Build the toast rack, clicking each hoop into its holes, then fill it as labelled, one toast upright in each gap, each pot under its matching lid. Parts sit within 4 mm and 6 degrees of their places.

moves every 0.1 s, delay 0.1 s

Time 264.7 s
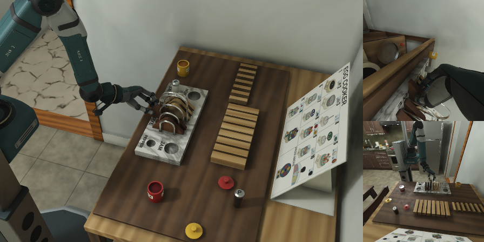C547 R468749493577557471533503594017t514530625i521562626m504563626e407628475

R490492503501499500500i500502500
R486492503502499499500t501500500
R485499500504499494500
R485507497506500488500
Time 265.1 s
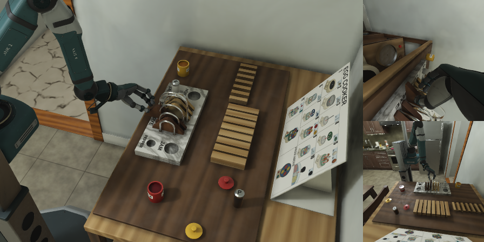C547 R463747494579555474532498595021t515529625i521564626m504565625e406627475

R485514496508500484500
R485516495508500483500
R488514495506500485500
R491510496505500489500
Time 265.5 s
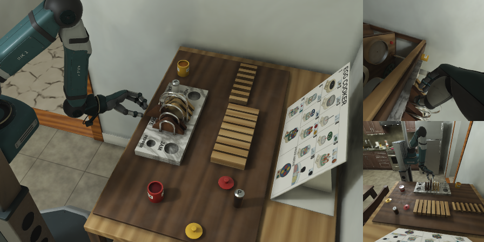C547 R458751492590539480529482594021t515529625i521564626m504565625e419645482

R495506498503500494500
hold
hold
hold
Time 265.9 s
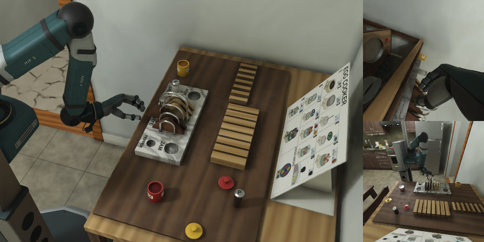C547 R457753492592535481528478593021t515529625i521564626m504565625e422651483

R502500498499500500500
R504500497499501500500
R508500496498502499500
R512500495498502499500
R514500495498502499500
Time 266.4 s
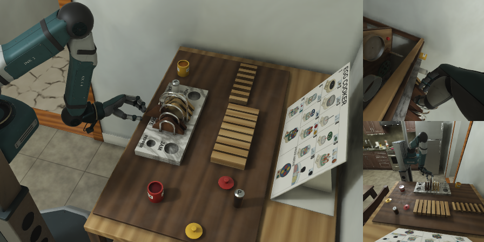C547 R459753491592534479529479593021t515529625i521564626m504565625e422651481

R514500495498502499500
R514500496498502499500
R514500496498502499500
R514500496498502500500
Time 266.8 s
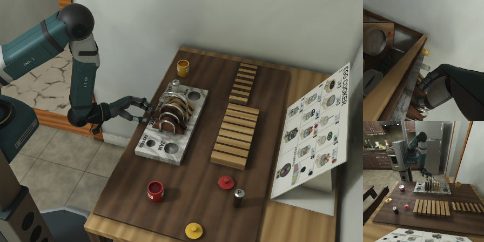C547 R465753489592532475532482593021t515529625i521564626m504565625e423650479

R511500496498502500500
R508500497
R505500498
hold
